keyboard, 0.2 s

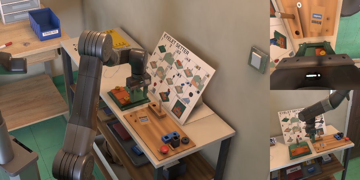R 21 1056 1373, 0 100 0, -87 0 -49, 60. Base. Camera 1136, 0 59 81, 100 0 0

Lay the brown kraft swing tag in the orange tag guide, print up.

> d9 f17 s22 e8
